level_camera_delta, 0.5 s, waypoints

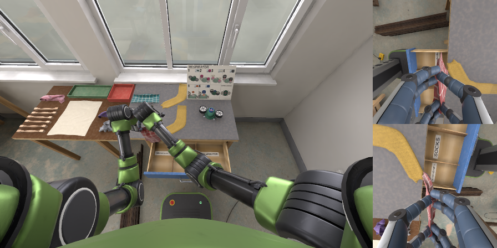R -198 690 414, 1 100 -5, 22 -5 -98, 0, tips 0 -12 144, 12 0 145, -12 1 145. L -285 690 408, -1 100 -6, 12 6 99, 0, tips 0 11 143, 12 2 145, -12 -1 145. Base. Head 0 57. Camera 1706, 0 84 54, 100 0 0

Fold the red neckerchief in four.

R524521414496508499500t500519491i500486493m500487493 L525522421497508500501t500483491i500513492m500512493 B500500500
